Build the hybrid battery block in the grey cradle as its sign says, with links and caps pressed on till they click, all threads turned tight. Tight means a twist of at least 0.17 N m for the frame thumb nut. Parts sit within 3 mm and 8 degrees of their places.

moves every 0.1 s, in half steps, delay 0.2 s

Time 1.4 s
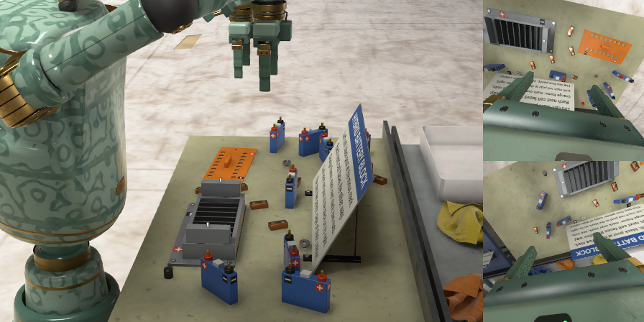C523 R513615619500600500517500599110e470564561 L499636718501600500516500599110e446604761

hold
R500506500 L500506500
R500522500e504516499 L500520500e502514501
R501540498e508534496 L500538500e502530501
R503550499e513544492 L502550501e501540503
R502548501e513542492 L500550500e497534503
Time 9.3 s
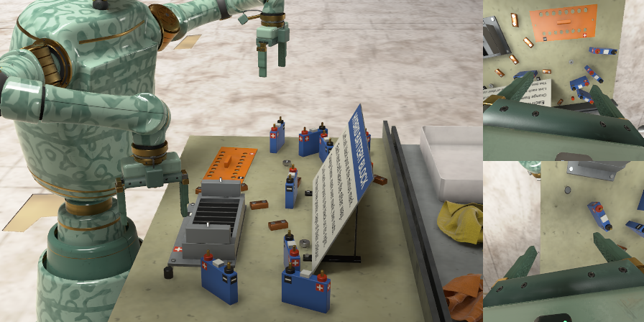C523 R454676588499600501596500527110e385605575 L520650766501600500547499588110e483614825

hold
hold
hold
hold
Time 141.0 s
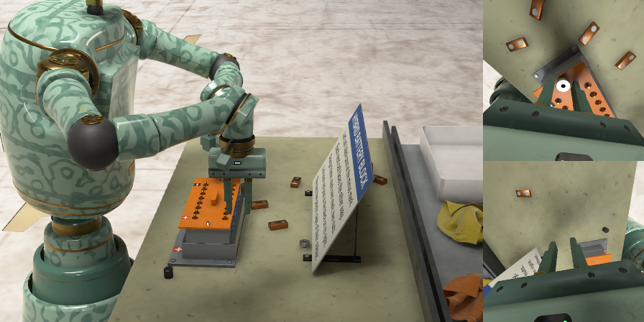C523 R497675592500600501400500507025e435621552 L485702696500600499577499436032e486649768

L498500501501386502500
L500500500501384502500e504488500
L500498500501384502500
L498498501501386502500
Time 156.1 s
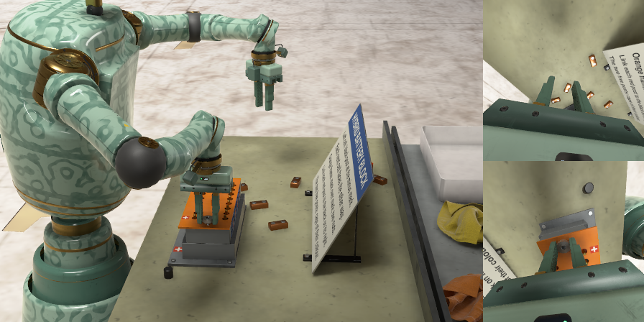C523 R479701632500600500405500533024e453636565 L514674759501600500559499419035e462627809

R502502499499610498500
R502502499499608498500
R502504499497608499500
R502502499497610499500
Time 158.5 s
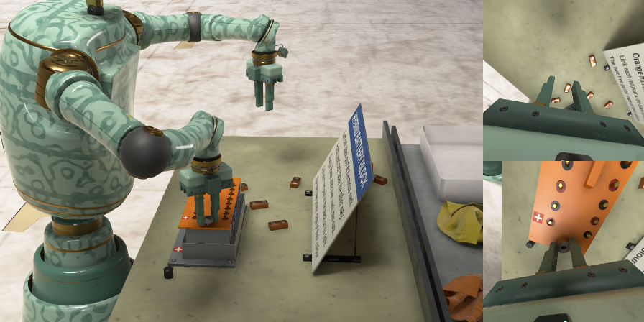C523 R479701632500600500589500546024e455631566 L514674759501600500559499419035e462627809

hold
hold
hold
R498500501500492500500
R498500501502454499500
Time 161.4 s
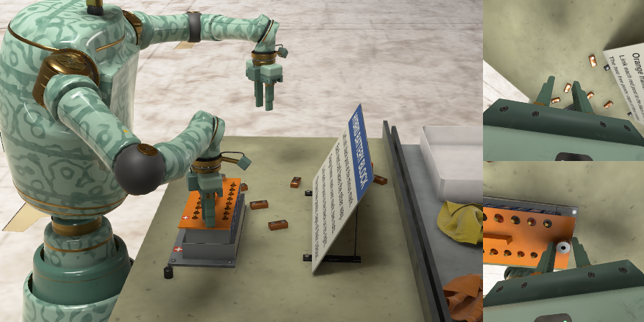C523 R479701632500600499544499410032e452640566 L514674759501600500559500419035e462627809

R500500500502384499500
R500498500502384499500
R497498499500392500486
R500498500500434500500
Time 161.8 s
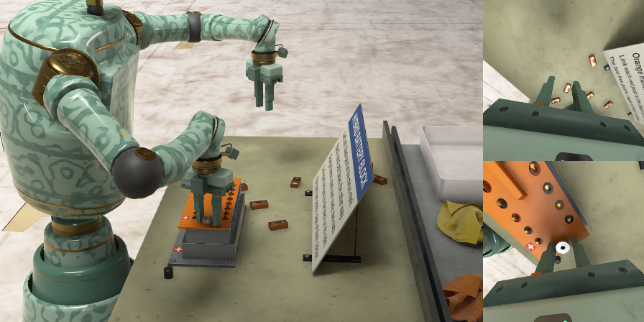C523 R479701632500600500596500472032e451642566 L514674759501600500559500419035e462627809

R502500499500486500500
R502500499500546500500
R502500499500590500493
R502500499500614500500
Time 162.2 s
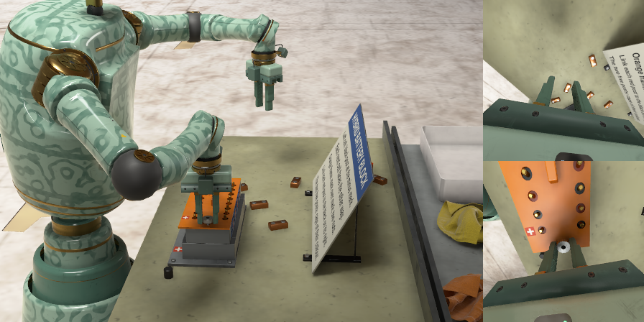C523 R479701632500600500599500488024e451642566 L514674759501600500559499419035e462627809

R500500500500618500500
R500500500499618498500
R500500500499618498500
R500500500500618500500
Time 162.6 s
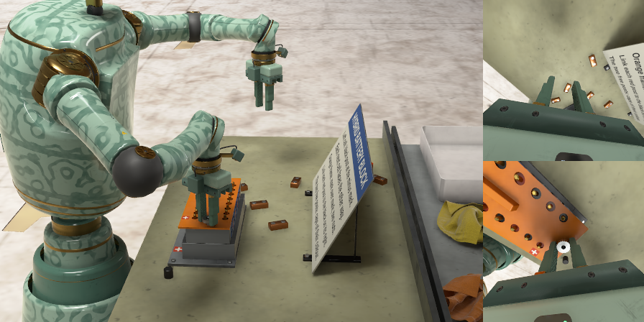C523 R479701632500600500560500420024e451640566 L514674759501600500559500419035e462627809

R500500500498616501500
R500500500498616501500e503498501
R500500500500616500500
R500500500499616498500
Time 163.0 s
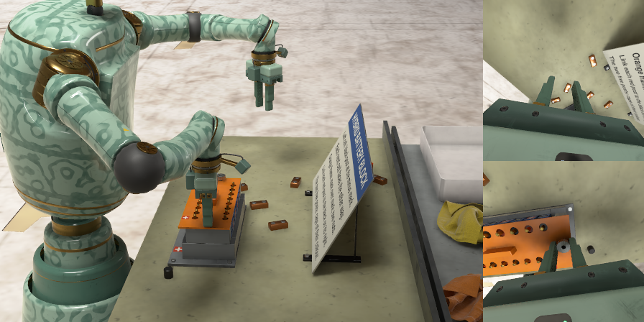C523 R479701632500600500479500402024e452639566 L514674759501600500559500419035e462627809

R500500500497614499500
R500500500500614500500
R500500500500616500500
R500500500500616500500
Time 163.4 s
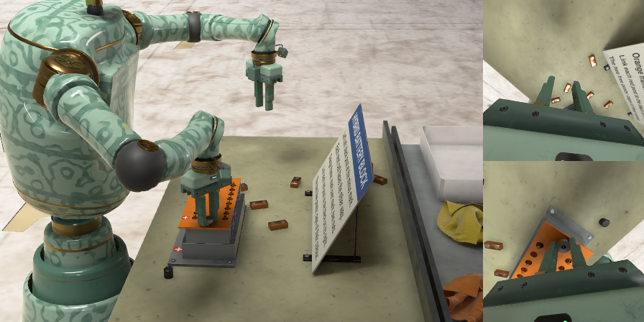C523 R479701632500600500414500450024e453637565 L514674759501600500559500419035e462627809

R500500500500616500500
R500498500500614500500
R500498500500616500500
R500498500500616500500
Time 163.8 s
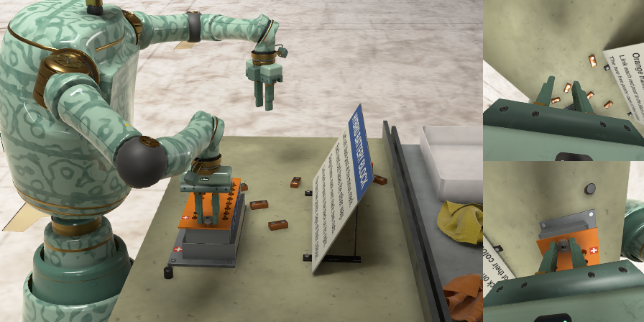C523 R479701632500600500405500530024e453636565 L514674759501600500559500419035e462627809

R500498500500616500500
R500498500498616501500
R500498500498616501500
R500498500499616498500
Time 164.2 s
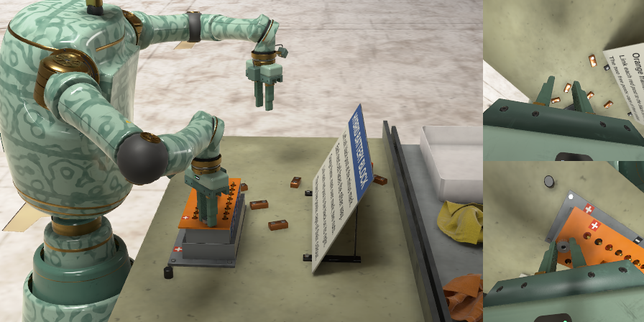C523 R479701632500600500459500591024e454634566 L514674759501600500559500419035e462627809

R502498499499614498500
R502498499499614498500
R502498499499616498500
R502498499498616501500
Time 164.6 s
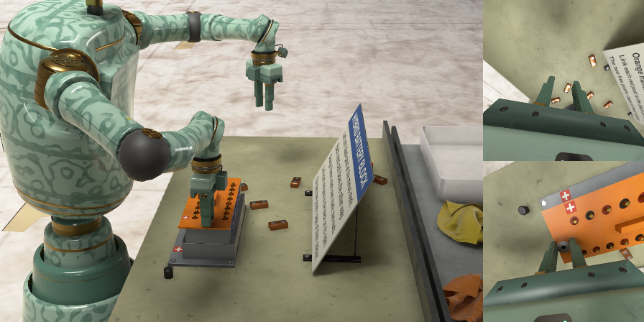C523 R479701632500600500539500592024e455632566 L514674759501600500559499419035e462627809

R500498500498608501500
R500498500499570498500
hold
R500498500500504500500
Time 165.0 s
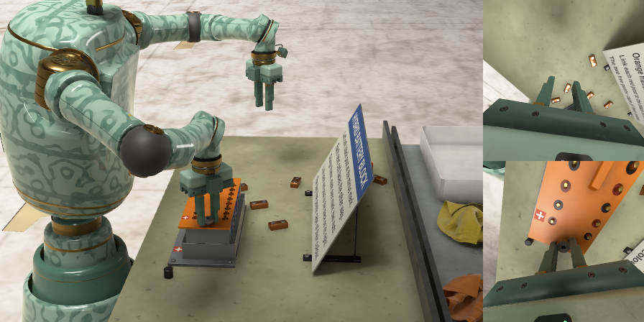C523 R479701632500600500590500544024e455631566 L514674759501600500559500419035e462627809

hold
hold
R500498500500494500510
R500498500500482500508
R500500500500448500500
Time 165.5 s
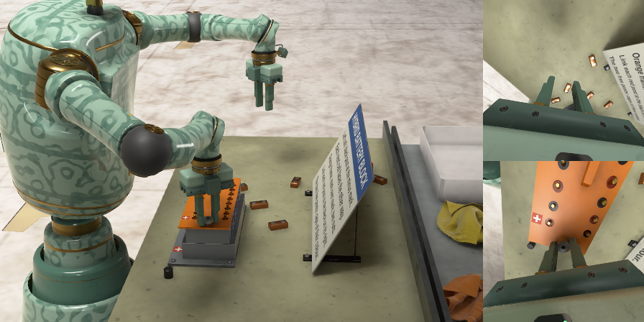C523 R479701632500600500591500542027e456630566 L514674759501600500559500419035e462627809

R499500498500414500500
R499498498500396500500
R498498501500392500500
R498500501500392500500
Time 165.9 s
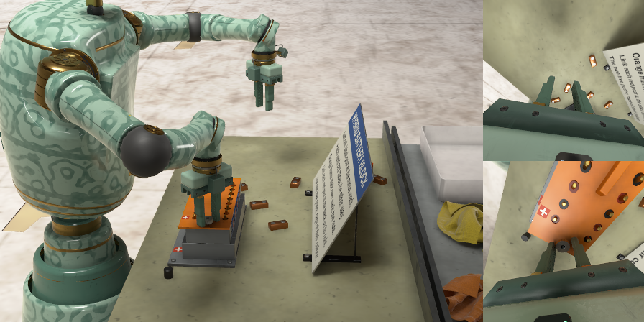C523 R479701632500600500564500577032e455631566 L514674759500600500559500419035e462627809

R498500501500392500500
R500500500500392500500
R500500500500392500500e496514500
R499500498500392500500
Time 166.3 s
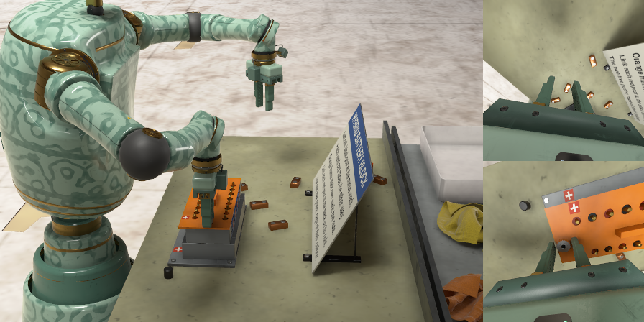C523 R479701632500600500491500600032e455633566 L514674759500600500559500419035e462627809

R497498499500392500500
R498498501500392500500
R500500500500392500500
R500500500500392500500
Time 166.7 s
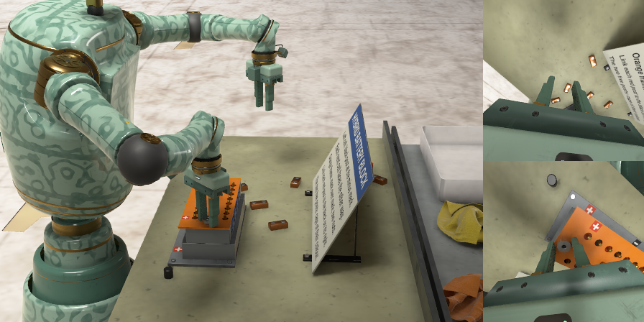C523 R479701632500600500423500564032e454635565 L514674759501600500559500419035e462627809

R500500500500392500500
R500498500500392500500
R500498500500392500500
R499500498500392500500
